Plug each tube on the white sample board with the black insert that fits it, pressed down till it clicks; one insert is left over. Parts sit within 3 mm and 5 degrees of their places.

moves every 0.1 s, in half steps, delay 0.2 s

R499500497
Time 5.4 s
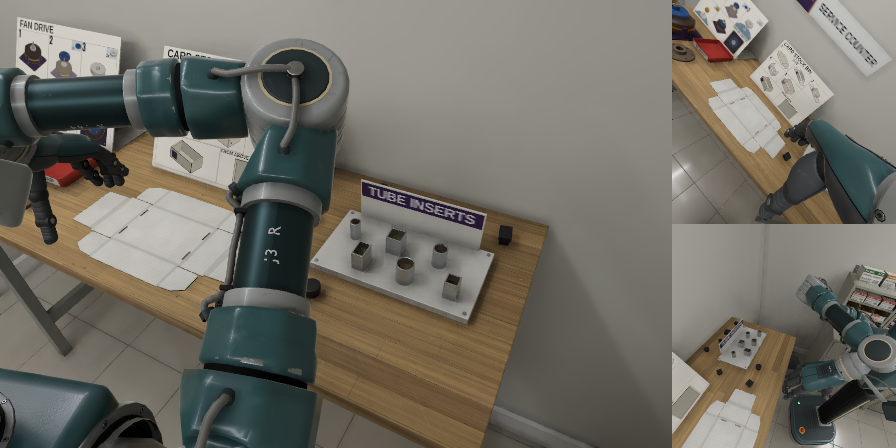C542 R411599373500600500519500598096t515488623i521606624m504606625r487607622l472604602e489556352

hold
Ri501500500r500489501l500498501
Ri502500500m501500500r500458494l502476507
Rm502500500r502437467l506446496
Rm502500500r503449447l507439468
Ri501500500r502476456l505461455
Rl501489465
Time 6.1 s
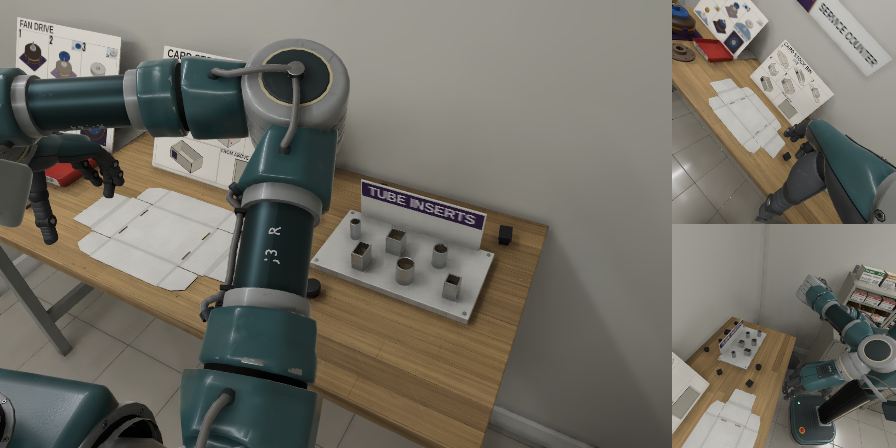C542 R411599373500600500519500598096t515488623i523605624m505606625r488551603l476563606e489556352

Rr500500496l500501484
Ri500498501r500501495
R502504501500502500500t500506501i500491501m500494500r500501496l501500497e505494498
R510512508500504500500t500511501i500486501m500488500e510484491
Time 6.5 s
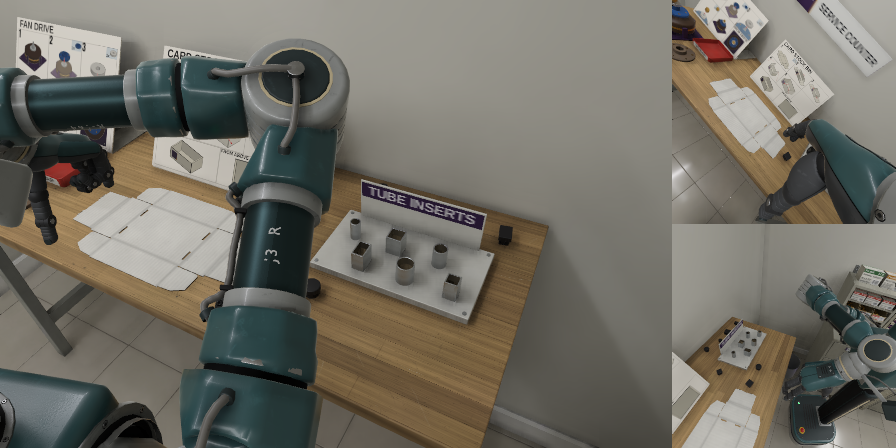C542 R411599373500600500519500598096t515488623i524605624m506606625r490539570l478539562e489556352

R523528519500508500500t500511501i500488500m500488500e520474484
R538546530500514500500t500512500i500490499m500488500l500500499e528484487
R551558541500518500500t500512500i500496500m500488500e535510497
R559568550500520500500t500506500i500495500m500495500
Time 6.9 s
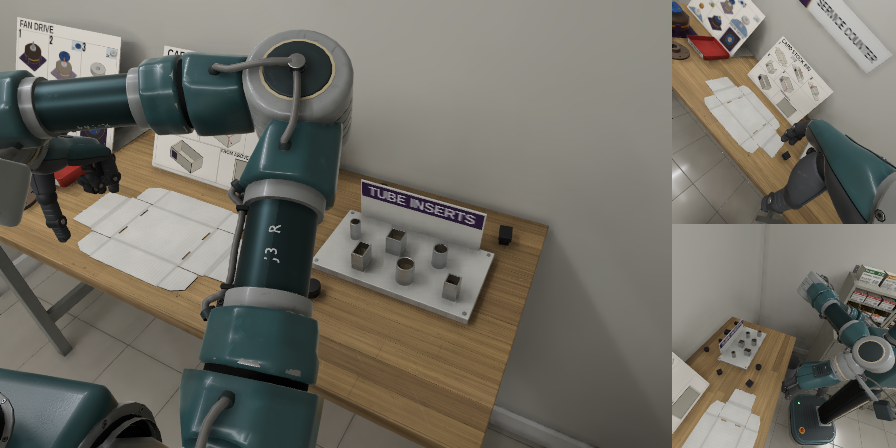C542 R414604376500600500523500597079t515499624i524591625m506594625r490540566l479539560e493552349

R564574554500522500500t500505500m500495500
R564574552500522500500t500506500i500495500m500498500r500500499
R562574552502522501500t500502500i500499500r501500500
R561574551503522499500t500505500i500497500m500497500r500500499e532558511
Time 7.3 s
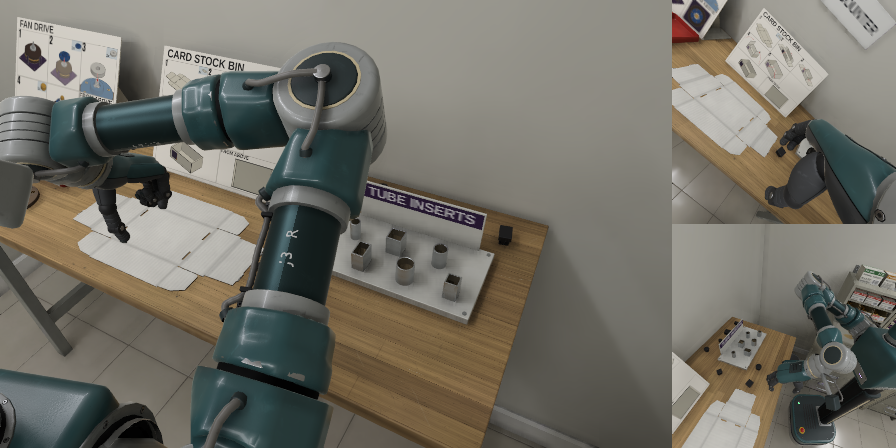C542 R428619387500600499538501593062t515508624i523585625m506586625r490540566l479539560e501560351

R560574553501522498500t500498500i500501500m501500500r500500501
R560574553500522500500
R562574552502524501500m500501500
R561576549503524499500t500499500
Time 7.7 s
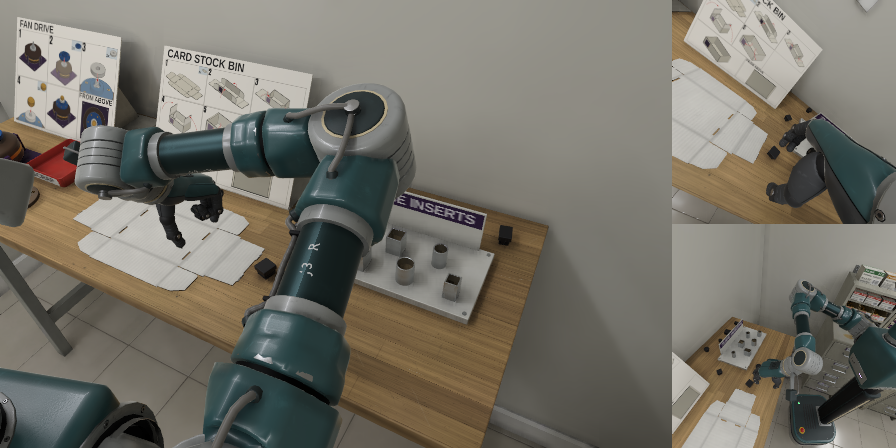C542 R442635399500600499552501585057t515511624i523583625m506583625r490540566l479539559e507571353

R556576547501522498500
R549574543500520500500
R534564531502514501500
R516548514502508501500
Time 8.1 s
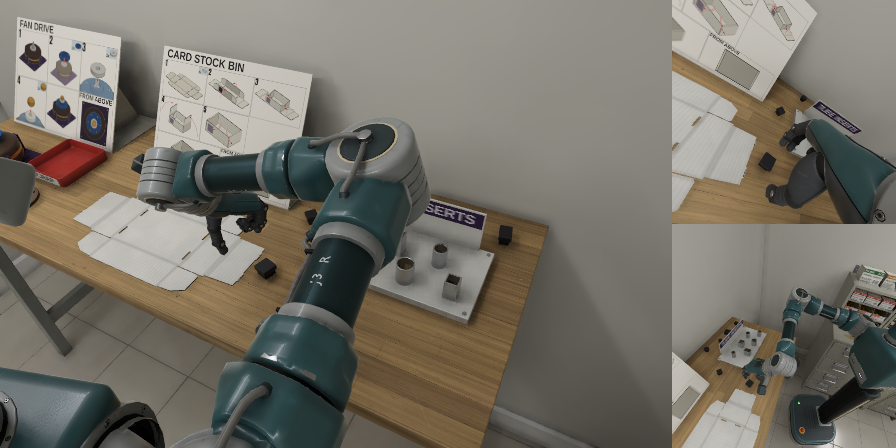C542 R455651410500600499566500575060t515509624i524584625m506584625r490540567l479539559e509581354

R503528503500504500500
R498510499501502498500
hold
hold
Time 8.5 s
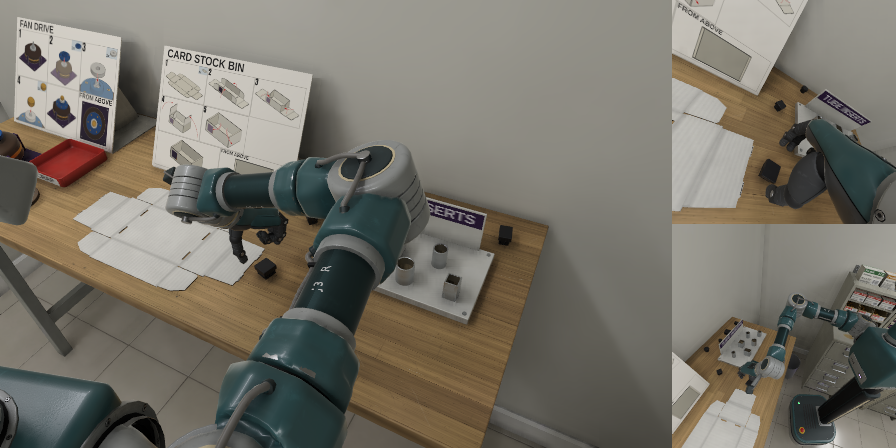C542 R459661413500600499570501571060t515509624i524584625m506584625r490540567l479539559e509585354

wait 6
R497498497
hold
hold
hold
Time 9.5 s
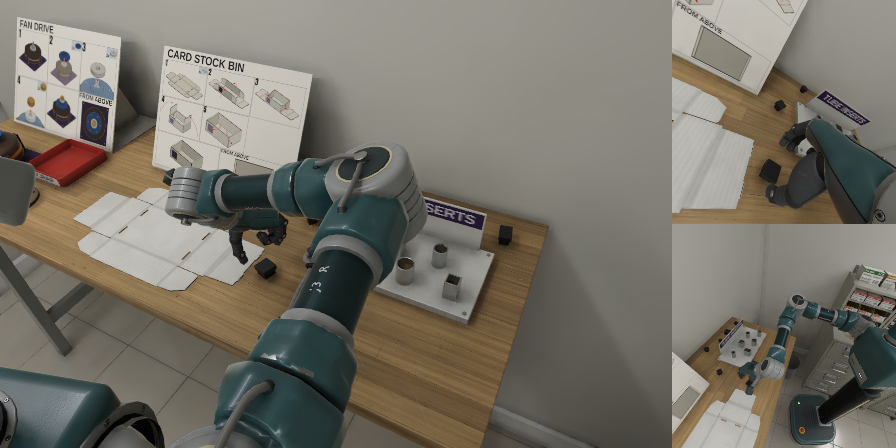C542 R458660413500600500570500571060t515509624i524584625m506584625r490540567l479539559e509585354

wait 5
R499508496t500505500i500495500m500495500
R503520492
R503536491500502500500t500505500i500495500m500495500
R503544491t500504500i500495500m500495500
R500540494t500504500i500495500m500495500
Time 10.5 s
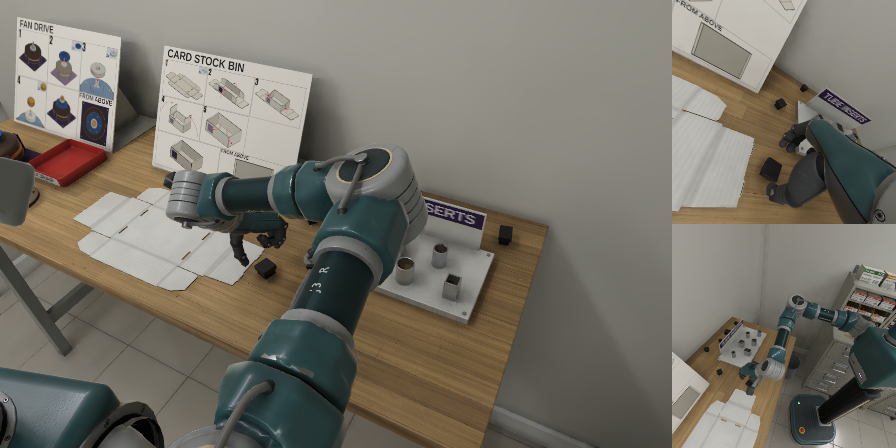C542 R459663412500600500570500571052t515513624i523580625m506580625r490540567l479539559e509587354

R499526497t500504500i500495500m500495500
R499512497t500504500i500495500m500495500
Rt500504500i500495500m500495500
Rt500504500i500495500m500495500
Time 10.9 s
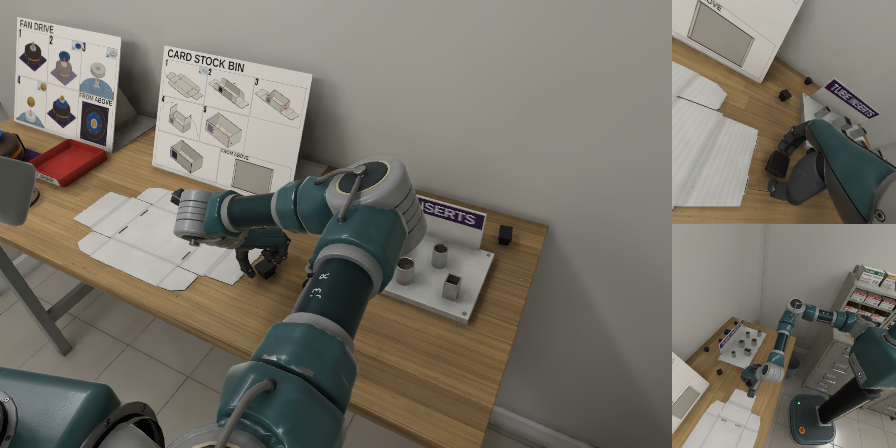C542 R460671411500600500571500571041t515518624i523574625m506574625r490540567l479539559e509591354

Rt500504500i500495500m500495500
Rt500504500i500495500m500495500
Rt500504500i500495500m500495500
Rt500501500i500499500m500499500
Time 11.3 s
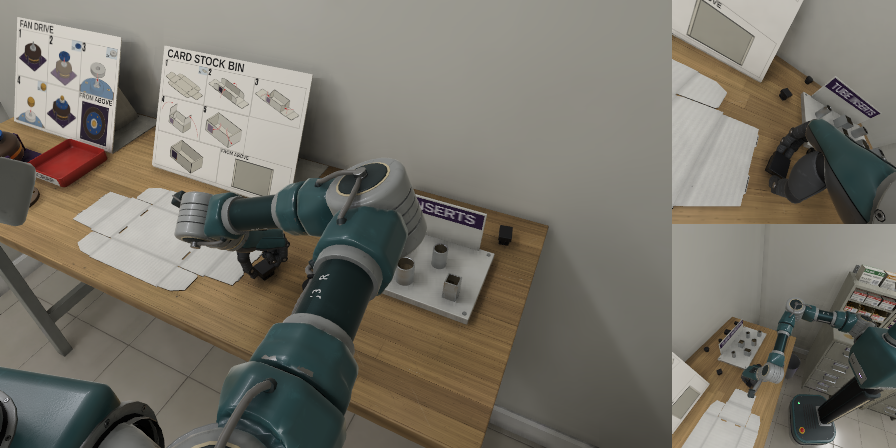C542 R460671411500600500571500571031t515522624i523568625m506568626r490540567l479539559e509591354

R496500499t501512497i499495498m500495497r500500498l500500499
R496498499t502524493i499490496m500490495r500500497l501500497
R498488499t503531489i498486495m499486494
R504474499t502529490r500500497l501501497
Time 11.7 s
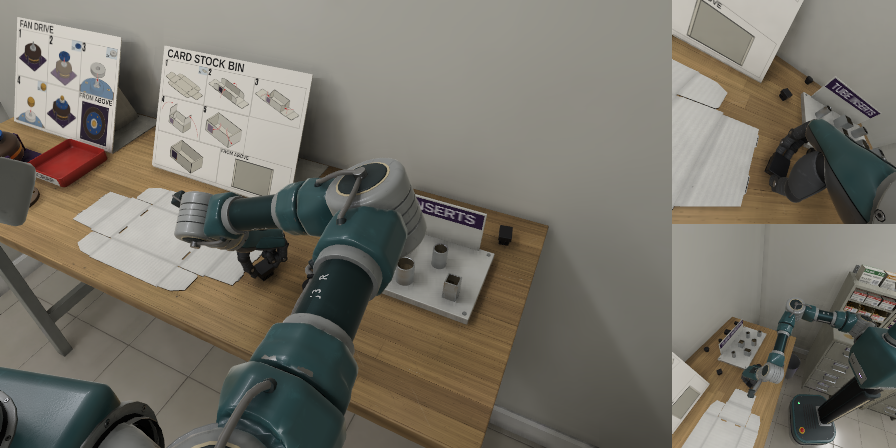C542 R460671411500600500571500571027t516524624i523566625m506566625r490540565l479539558e509591355

R527460503500496500500i498485496r500500497l501500497
R552452508500492500500r500500497l500500498
R578452515500490500500r500500497l500500498
R593458518500488500500
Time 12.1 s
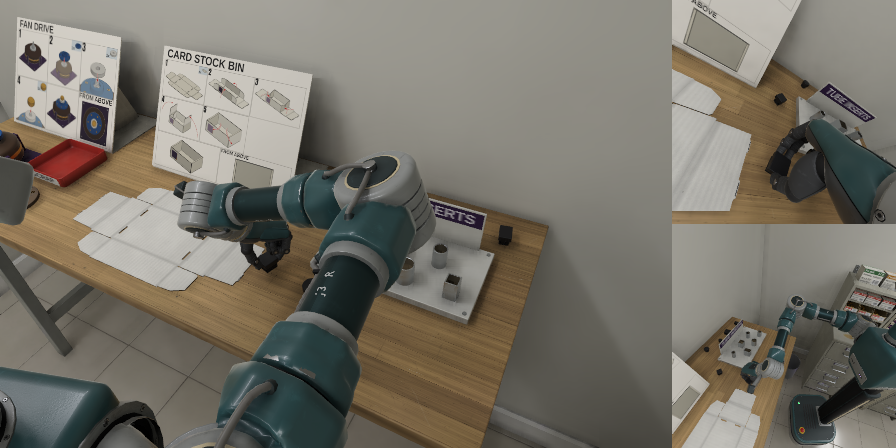C542 R465663412500600500569500573026t515525624i523566625m505566625r490540561l479539555e514586352

R602464519500486500500r500501497l500501498
R602466519500486500500
R602470519500486500500
R602472519501486498500r500501498l500501499
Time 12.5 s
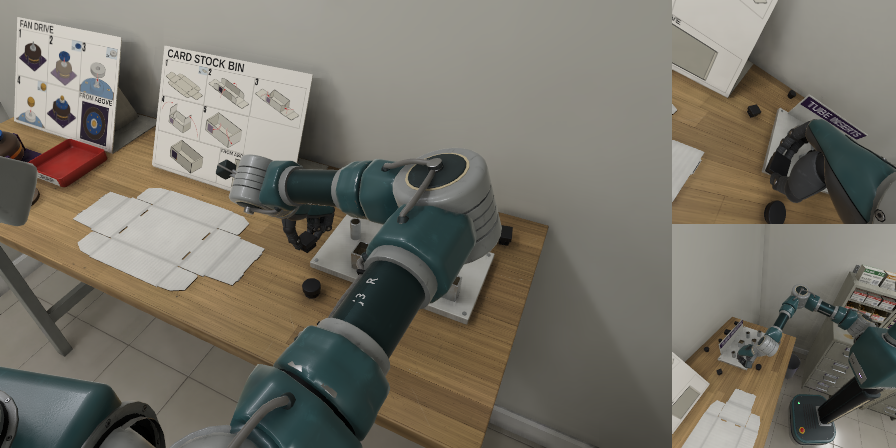C542 R487656416500600500561501579026t515525624i523566625m505566625r490540558l479540553e530581342

R603474519503486499500
R603476521502486501500
R599484520500488500500r499502499l500501499
R588494516500488500500
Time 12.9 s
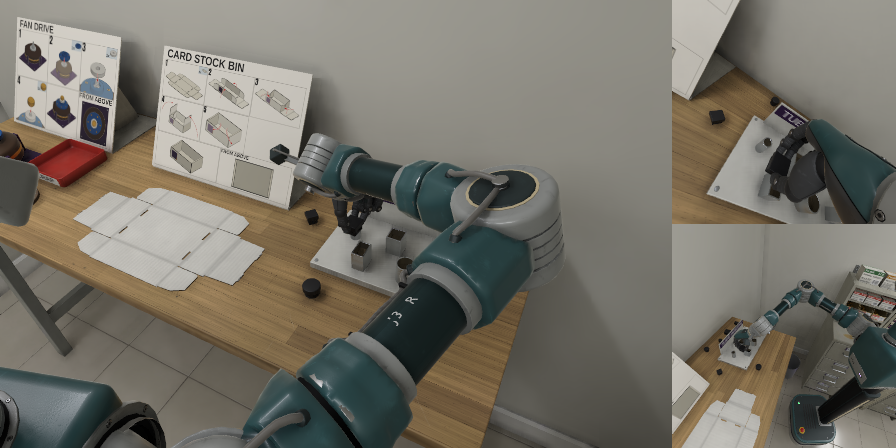C542 R510650421500600500553500585026t515525624i523566625m505566625r490541556l478541552e541580331

R556508509
R528518504503496499500
R506514500
R500504500
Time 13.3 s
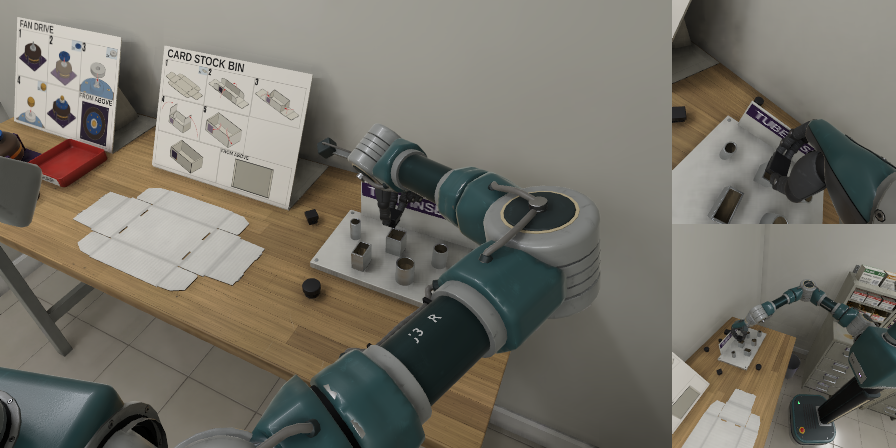C542 R523652424500600500547500588026t515525624i523566625m505566625r490543556l478542551e545582327

hold
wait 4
R500504494500498500500
R507512487499496502500
R510520484501496503500
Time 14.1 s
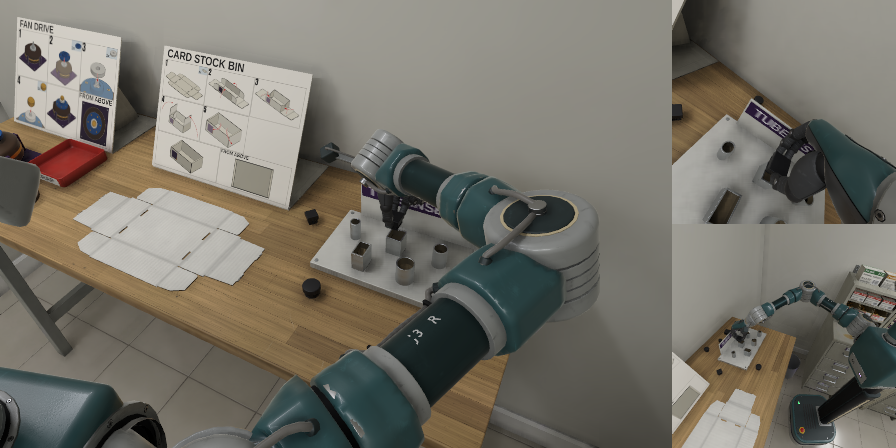C542 R524652424500600501547500588026t515525624i523566625m505566625r490543556l478542551e545583327

R505524491
R499526496
R496524501
R496524499
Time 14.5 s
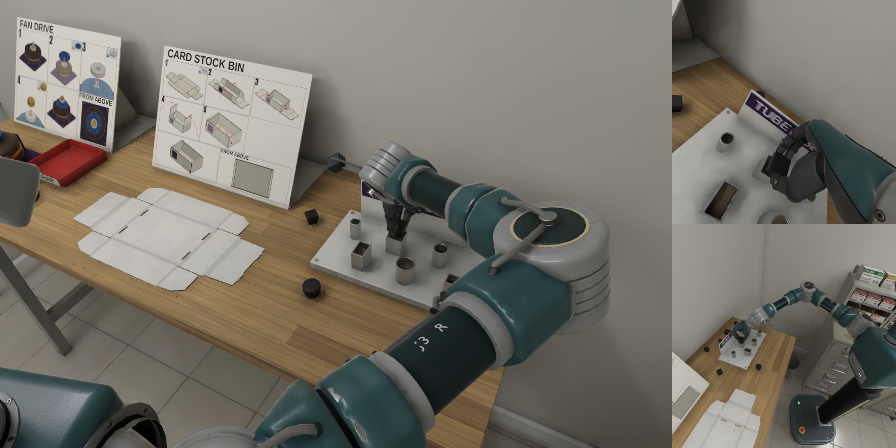C542 R525657422499600501545500589026t515525624i523566625m505566625r490543556l478542551e547585325

R499518497
R499516497
R499520497
R499522497
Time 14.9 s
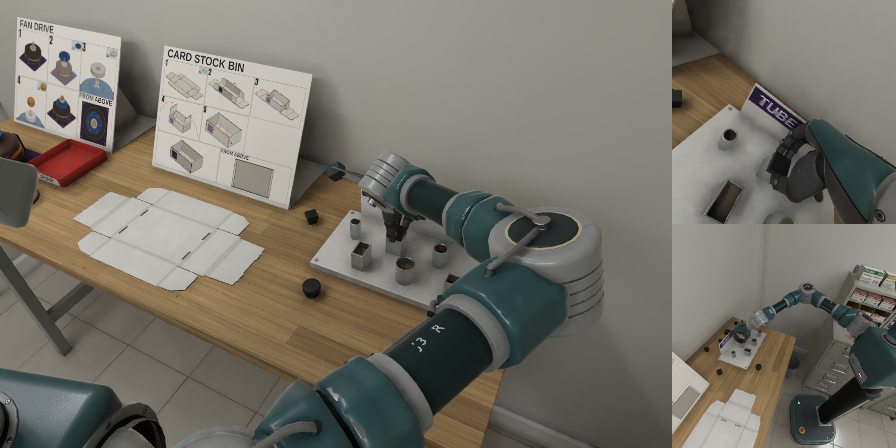C542 R525660422499600502545499589026t515525624i523566625m505566625r490543556l478542551e546587326

hold
R497522497
R497522497
R498524495
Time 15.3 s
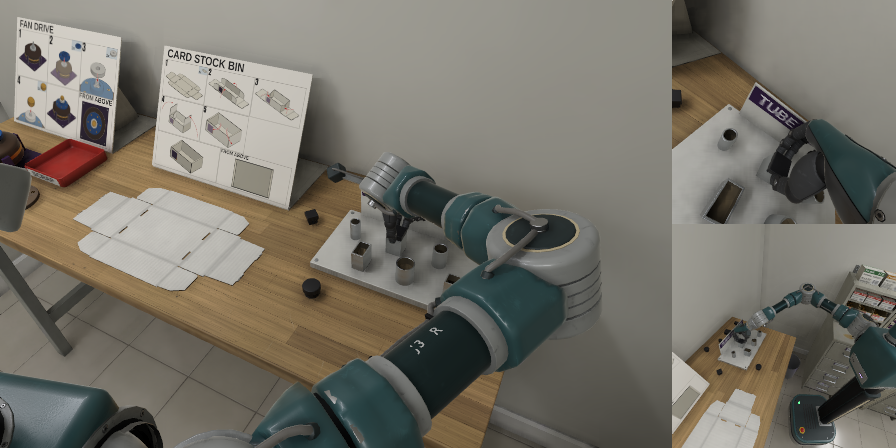C542 R525661422499600502545499589026t515524624i523565625m505565624r490543556l478542551e546587326

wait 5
R498496499
R497492497
R497494497
hold
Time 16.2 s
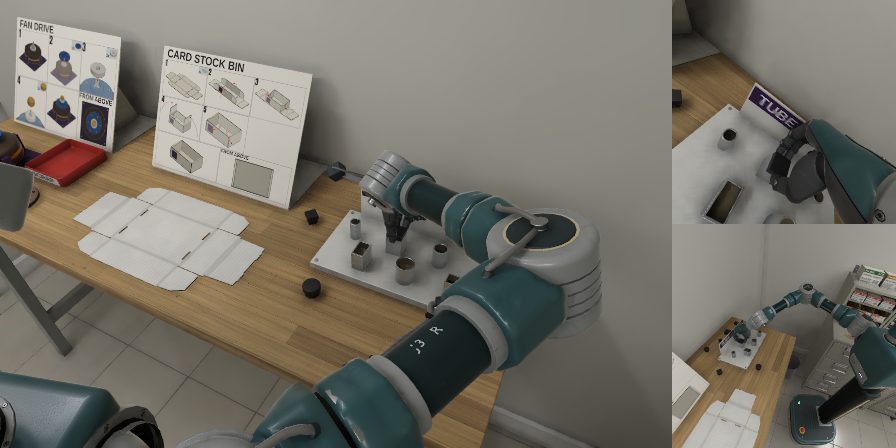C542 R525660422499600501545500589026t515524624i523565625m505565625r490543556l478542551e546587326

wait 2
R497492497t502522494i499489497m500490496
R497490497t501508499i500496499m500496499
R497480497t500499500i500501500m500501500
R491468495t500499500
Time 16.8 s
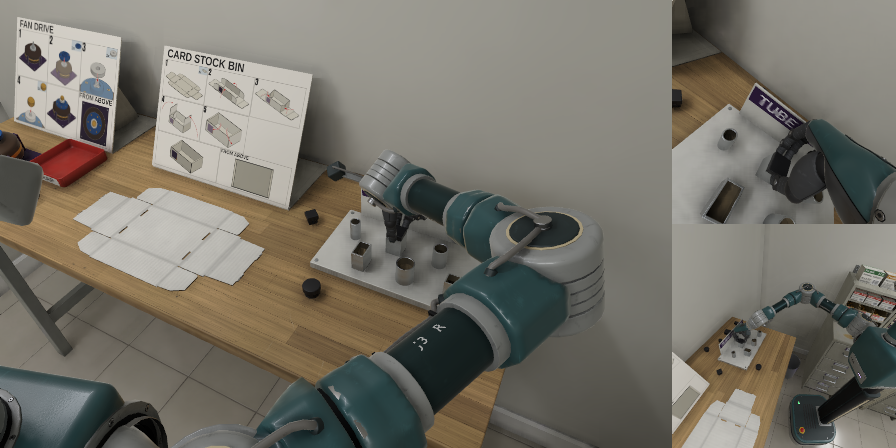C542 R525660422499600501545500589026t515524624i523566626m505566625r490543556l478542551e547586325

R472458484500506500500t500498499i500501499m500501499
R449462469498512499500t500494500i500507500m500507500r500499502l500499501
R425470459498516499500t500490500i500512500m500512500r500498506l501498505
R410480449498518499500t500486500i500516500m501516500r500499505l500499503
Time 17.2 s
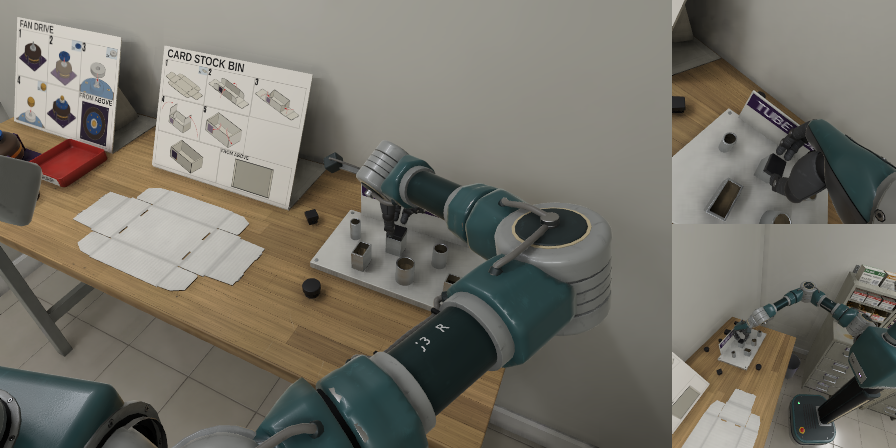C542 R522653420499600501548500588030t515523624i523567625m505567625r490543556l478542551e547583325

R405488445499518497500t500489500i500513500m501513500r500499503l501498505
R403496445498520499500r500500502l500500503
R403504445498520499500r500500502
R405516445498520499500r500500502l500500502e456496546
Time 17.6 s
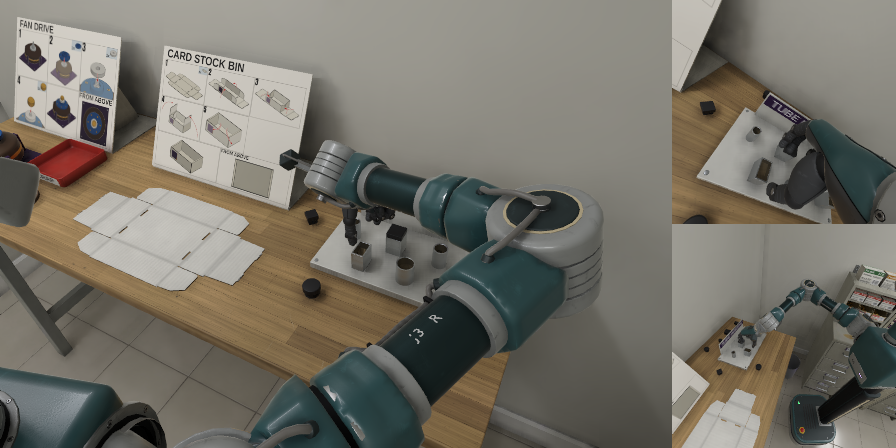C542 R503649409500600501559499581060t515509624i523584625m506584625r490541561l478540556e543580329

R418534454498518499500r500500502
R438548465498516499500r500500502
R465548479498512499500r500500502l501500501
R486538491
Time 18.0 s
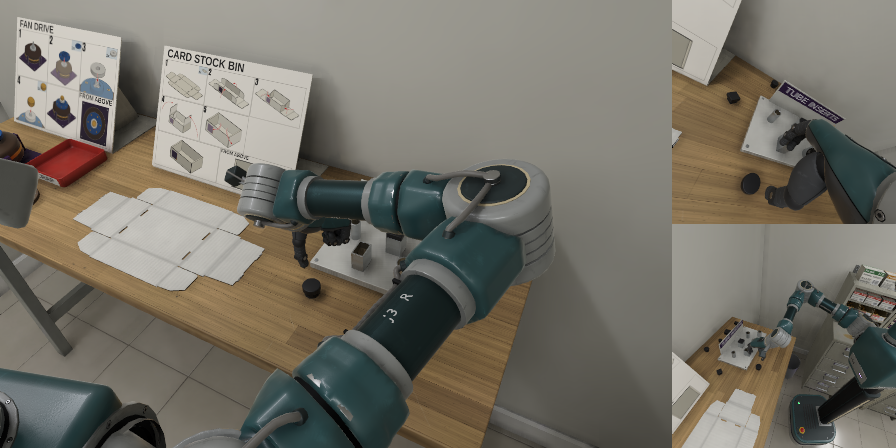C542 R485654400500600501570500572063t515507624i523586625m506585625r490541564l478540558e534582339

R497522497r500499501
Rr500499501l500499501
hold
hold
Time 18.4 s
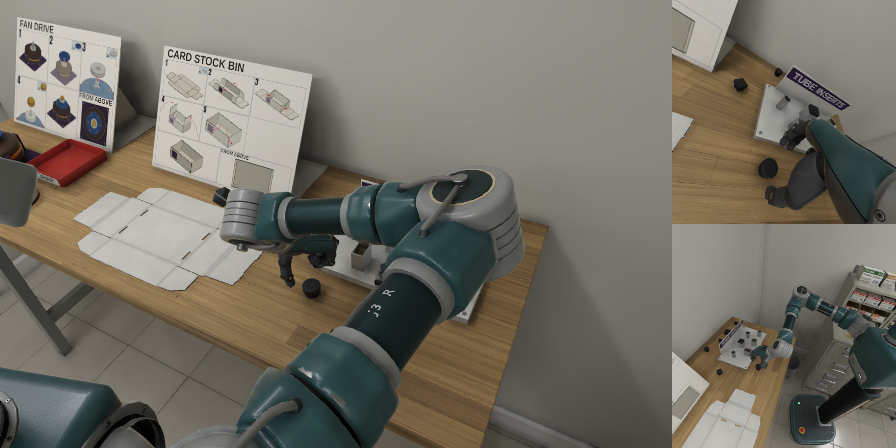C542 R482661398500600500573500569063t515507624i523586625m506585625r490540566l479540559e532585341

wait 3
R498508499500502500500t500507500i500495500m500495500
R499518497
R499534497i500495500m500495500
R501544498t500504500i500495500m500495500
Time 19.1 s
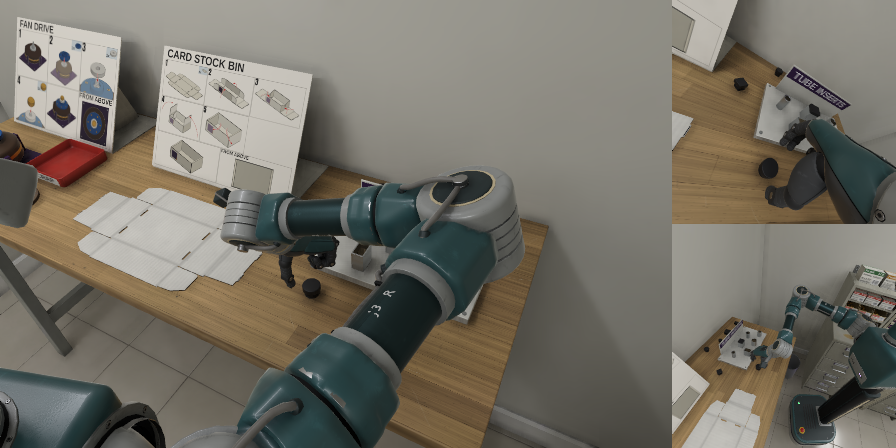C542 R482662398500600500573500568058t515511624i523583625m506583625r490540566l478539560e531586341

R499538497t500504500i500495500m500495500
R498526499t500504500i500495500m500495500
R496512499t500504500i500495500m500495500
Rt500503500i500495500m500495500
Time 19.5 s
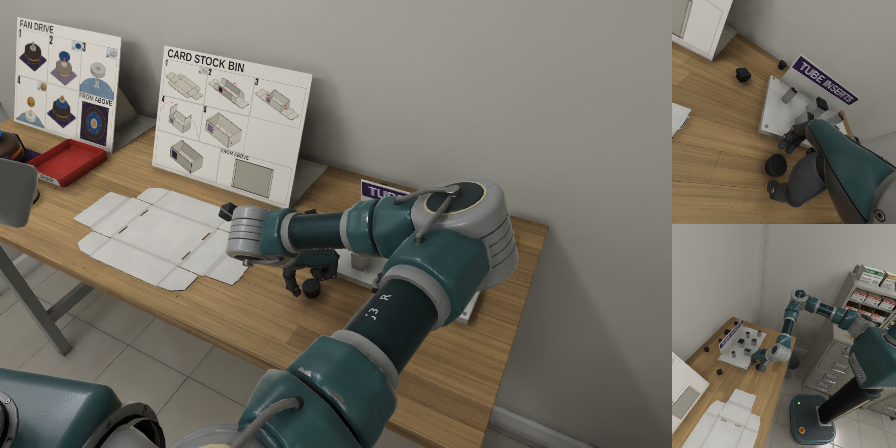C542 R483670398500600500573500568046t515516624i523577625m506577625r490540566l478539560e531590342

Rt500503500i500495500m500495500
Rt500503500i500495500m500495500
Rt500503500i500495500m500495500
Rt500504500i500495500m500495500
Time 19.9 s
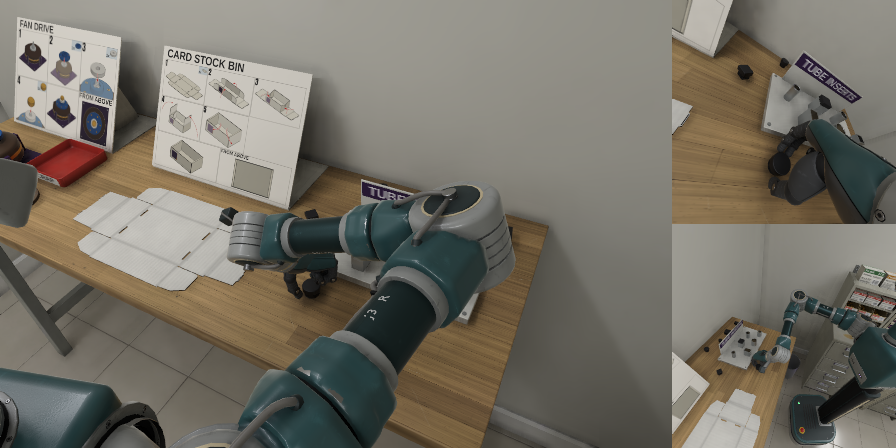C542 R483671398500600500573500568036t515520624i523571625m506571625r490540566l478539560e531590342

Ri500495500m500495500
Rt500499500i500497500m500501500
Rt500510498i500495498m500496498r500500499l501501499
Rt501522494i499491497m499491496r500500497l501500497
